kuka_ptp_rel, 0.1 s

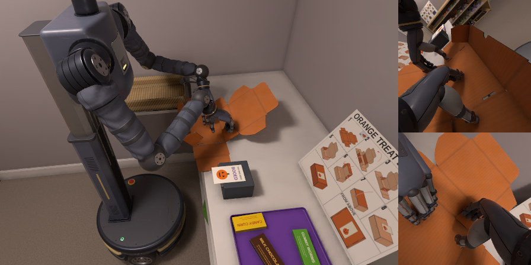R joints 23 12 -52 99 4 -76 39, 477 10 845, -4 -1 -100, 96 28 -4, 49, tips 15 14 124, 21 79 126, 4 79 125, -13 79 122, -28 82 109. L joints 11 35 -30 98 69 -69 -65, 415 151 815, 5 -3 -100, -5 100 -3, 96, tips 15 12 122, 21 -106 124, 4 -102 125, -12 -107 121, -28 -104 102. Torso joints 787. Base. Camera 344 -847 1602, 3 74 -67, 100 -7 -3

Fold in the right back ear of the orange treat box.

R: PTP_REL {A1 0.32, A2 0.70, A3 0.40, A4 3.36, A5 2.17, A6 -2.47, A7 -1.56}
L: PTP_REL {A1 -0.02, A2 0.01, A3 -0.02, A4 0.11, A5 -0.07, A6 0.00, A7 0.10}
L: GRIP(86.4)
